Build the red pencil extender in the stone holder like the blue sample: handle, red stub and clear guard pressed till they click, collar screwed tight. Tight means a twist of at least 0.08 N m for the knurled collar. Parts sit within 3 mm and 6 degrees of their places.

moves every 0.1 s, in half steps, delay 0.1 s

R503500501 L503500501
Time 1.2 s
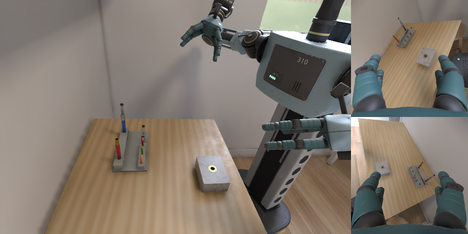C534 R524544427462561430407474528112t519434631i519566631m481566631r481434631e553550530 L563565331433557547573543553112t519566631i519434631m481434631r481566631e645594316

R503494501 L503494501
R503482501e500482500 L503480501e500482500
R501468502e500468500 L501466502e500468500
R501462502e503460501 L501462502e501462502
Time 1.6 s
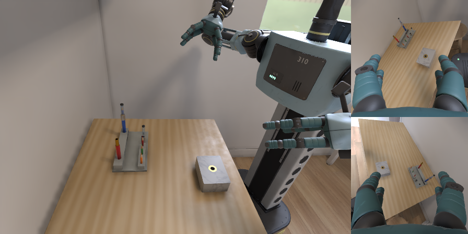C534 R524542427462561430407474528112t519434631i519566631m481566631r481434631e553548530 L563562331433557547573543553112t519566631i519434631m481434631r481566631e645591315

R503470501e500470500 L503472501e501470502
hold
hold
hold
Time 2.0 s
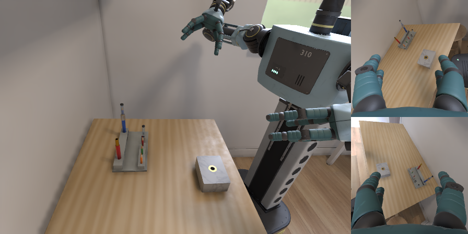C534 R524538427462561430407474528112t519434631i519566631m481566631r481434631e553544530 L563559331433557547573543553112t519566631i519434631m481434631r481566631e645588316

hold
B498499505
B495498516
B493497525
B493497523
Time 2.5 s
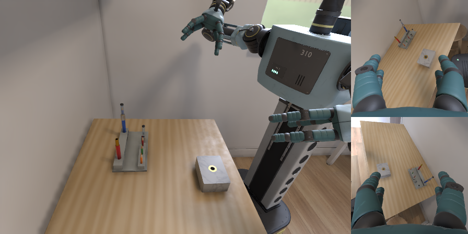C534 R525538425465561429407474525112t519434631i519566631m481566631r481434631e550544528 L566559330431557545572543555112t519566631i519434631m481434631r481566631e651588318

B496498512
hold
B500500501
B499499504
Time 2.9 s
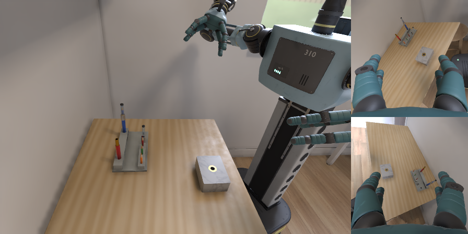C534 R527538423467561428406474522112t519434631i519566631m481566631r481434631e549544527 L571559330430557543570543557112t519566631i519434631m481434631r481566631e654588319

L503498501 B498499507
B498499508
B497499509
B496498511
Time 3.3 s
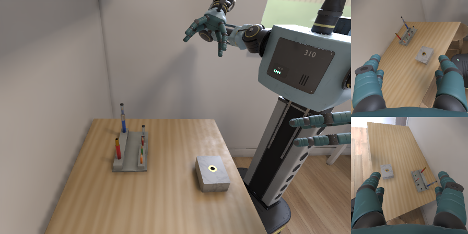C534 R528538421468561427405474520112t519434631i519566631m481566631r481434631e547544526 L573559329429557542569543558112t519566631i519434631m481434631r481566631e657588320

B496498512
B496498514
B496498515
B495498516
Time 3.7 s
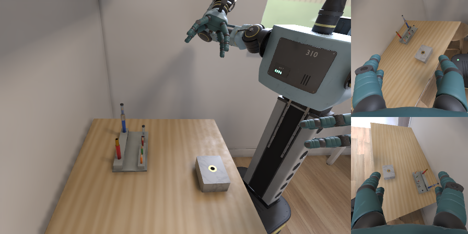C534 R529538419471561426405474516112t519434631i519566631m481566631r481434631e544544524 L578559328428557539567543561112t519566631i519434631m481434631r481566631e663588323

B495498516
B495498516
B495497517
B495497518
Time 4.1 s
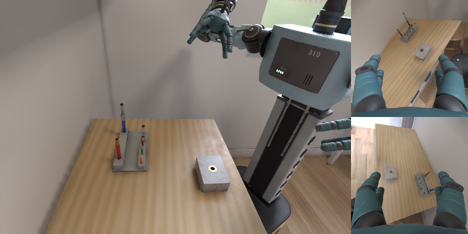C534 R531538415475561425404474512112t519434631i519566631m481566631r481434631e541544522 L585559328426557535564543564112t519566631i519434631m481434631r481566631e669588326

B495498518
B494498518
B494497518
B495497517
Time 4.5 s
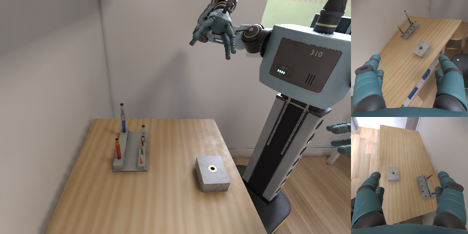C534 R533538412479561424404474506112t519434631i519566631m481566631r481434631e538544518 L592559327424557531560543568112t519566631i519434631m481434631r481566631e677588331

B495498516
B495498516
B495498516
B496498514
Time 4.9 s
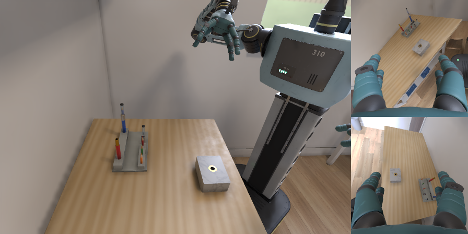C534 R536538409483561423403474502112t519434631i519566631m481566631r481434631e535544516 L598559327423557528557543570112t519566631i519434631m481434631r481566631e683588335

B496498513
B497498512
B497499510
B497499508
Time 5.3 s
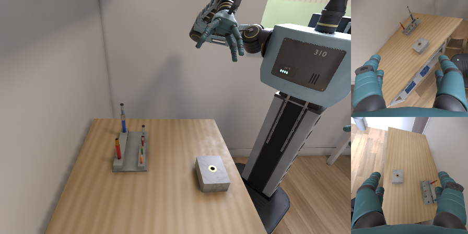C534 R538538407485561422403474498112t519434631i519566631m481566631r481434631e533544513 L603559327422557524554543572112t519566631i519434631m481434631r481566631e687588338

B498499507
B498499506
B499499504
hold
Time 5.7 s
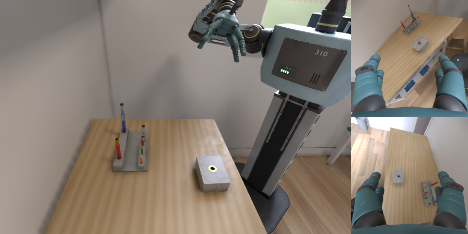C534 R539538405487561422403474496112t519434631i519566631m481566631r481434631e532544512 L606559327421557523552543573112t519566631i519434631m481434631r481566631e689588339

B500500501
B499500501
B499500502
B499500503
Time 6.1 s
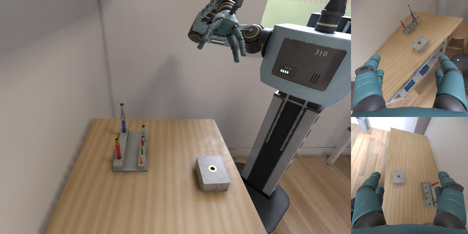C534 R539538405487561422403474496112t519434631i519566631m481566631r481434631e532544512 L606559327421557523552543574112t519566631i519434631m481434631r481566631e690588340

B499500505
B498499506
B498499507
B498499507
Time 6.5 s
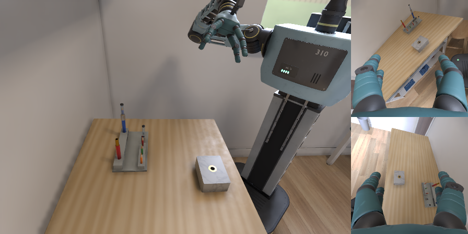C534 R540538404488561421403474494112t519434631i519566631m481566631r481434631e531544511 L608559328421557522551543574112t519566631i519434631m481434631r481566631e692588341

B498499508
B497499508
B497499508
B498499508
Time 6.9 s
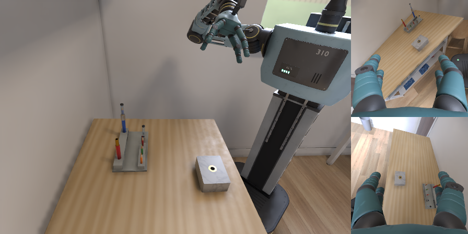C534 R541538403490561421404474492112t519434631i519566631m481566631r481434631e530544509 L611559328420557520549543576112t519566631i519434631m481434631r481566631e694588344

B498498509
B497498509
B497499508
B498499507
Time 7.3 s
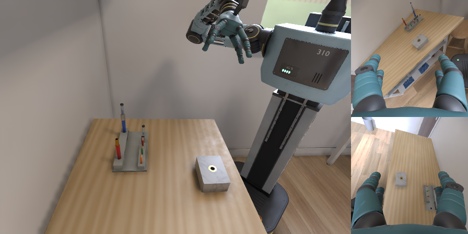C534 R542538402492561421404474490112t519434631i519566631m481566631r481434631e529544508 L614559328420557518547543577112t519566631i519434631m481434631r481566631e697588346

B498499507
B498499506
B499500505
B499500503
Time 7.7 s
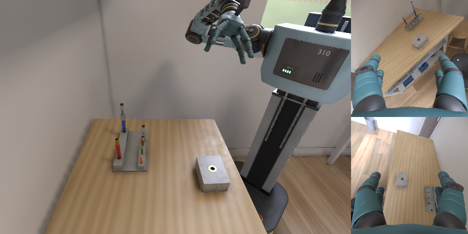C534 R543538401494561421404474488112t519434631i519566631m481566631r481434631e528544506 L617559329419557516546543578112t519566631i519434631m481434631r481566631e699588348

B499500502
hold
hold
hold
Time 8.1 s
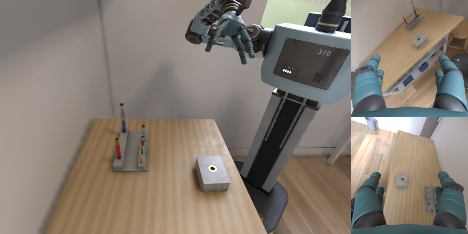C534 R544538400494561421404474487112t519434631i519566631m481566631r481434631e528544506 L618559329419557516545543578112t519566631i519434631m481434631r481566631e700588348

R498502501t500501500i500499500m500499500r500501500
R486510498502504499500t500512500i500488500m500488500r500512500
R468522493503506497500
R445540485506512493500t500511500i500489500m500489500r500511500
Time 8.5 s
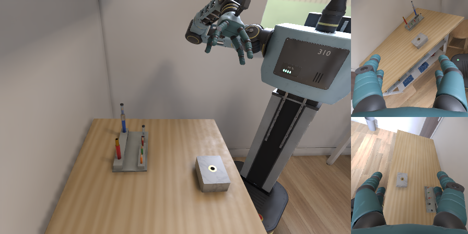C534 R542539400493561421404475489098t519443632i519557632m481557632r481443632e528545507 L618559329419557516545543578112t519566631i519434631m481434631r481566631e700588348

R426554481509516491500t500511499i500490499m500490499r500510499
R410564477511520491500t500511500i500490500m500490500r500510500
R402568474511522491500t500511500i500489500m500489500r500511500
R400572473511522491500t500511500i500489500m500489500r500511500
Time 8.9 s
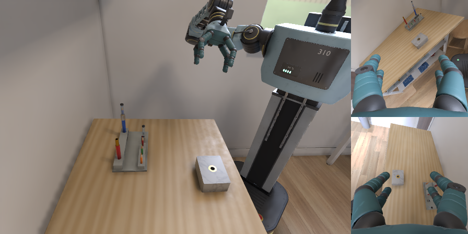C534 R528549396490566425402481496074t519456631i519546631m481546631r481454631e527548505 L618559329419557516545543578112t519566631i519434631m481434631r481566631e700588348

R400574473513522490500t500505500i500490500m500490500r500510500
R400574473513522490500t500505500i500496500m500496500r500504500
R399574471513522490500t500501500i500500499m500500499r500500499
R399574471513522490500t500510499i500488499m500488499r500512499
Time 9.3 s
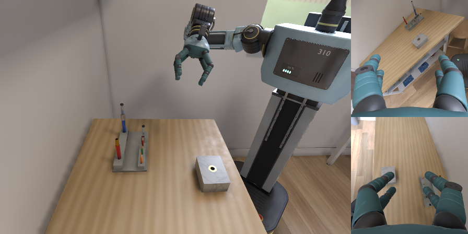C534 R511561391486572431401488507060t519463631i519539631m481539631r481461631e525555498 L618559329419557516545543578112t519566631i519434631m481434631r481566631e700588348

R399574471513524490500t500501500i500497500m500497500r500503500
R399572471511524491500t500509498i500485498m500485498r500515498
R398572469511524491500t500496500i500503500m500503500r500497500
R398572469512522492500
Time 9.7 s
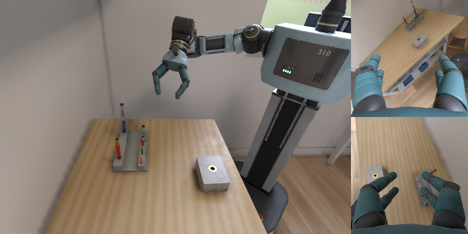C534 R494573386483577438402493518044t519469630i519529630m481529630r481471630e523561488 L618559329419557516545543578112t519566631i519434631m481434631r481566631e700588348

R398572469514522492500
R398572469514522492500
R398572469511522491500
R403568471511522491500
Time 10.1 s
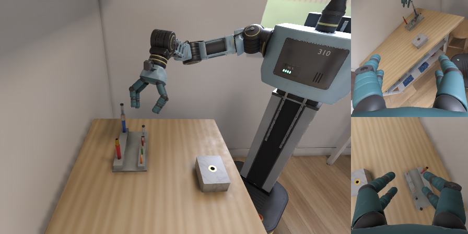C534 R477586382481582446404498529055t519464631i519535631m481535631r481465631e522564475 L618559329419557516545543578112t519566631i519434631m481434631r481566631e700588348

R411562473509520491500
R427550479508518494500
R446536483507514497500
R467520491
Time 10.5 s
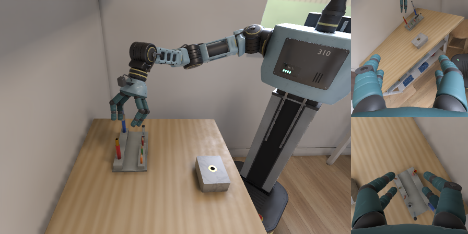C534 R464595378481586453408501539056t519464631i519536631m481536631r481464631e522563463 L618559329419557516545543578112t519566631i519434631m481434631r481566631e700588348

R485508496
hold
hold
hold
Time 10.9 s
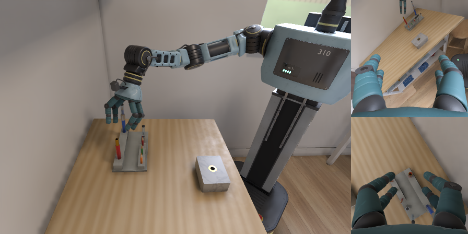C534 R462596377480586454409500540056t519464631i519536631m481536631r481464631e522563460 L618559329419557516545543578112t519566631i519434631m481434631r481566631e700588348

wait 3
R503496503
hold
hold
R501498502
hold
hold
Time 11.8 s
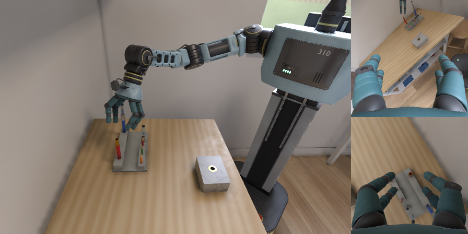C534 R462596377480586454409500540056t519464631i519536631m481536631r481464631e522563460 L618559329419557516545543578112t519566631i519434631m481434631r481566631e700588348

R499514498t500506500i500494500m500494500r500506500
R498530495t500512500i500488500m500488500r500512500
R496552491t500512500i500488500m500488500r500512500
R495564489t500504499i500494499m500494499r500506499
